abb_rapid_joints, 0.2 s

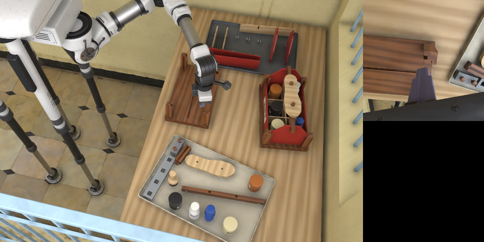R joints -52 104 95 110 78 80 -74, 710 -22 138, 0 0 -100, 32 -95 0, 0. Torso joints 609. Base. Camera 805 -803 1279, -12 51 -85, 98 22 0
MoveAbsJ [-52.1,104.3,95.4,109.9,78.2,80.2,-74.4], vmax, fine, tool0;
g_MoveTo 0.0;
Set_torso [608.7];
Set_base [0.0,0.0,0.0];

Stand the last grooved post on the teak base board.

MoveAbsJ [-52.1,103.9,95.1,109.8,78.1,80.2,-72.2], vmax, fine, tool0;
Set_base [0.2,0.1,0.0];
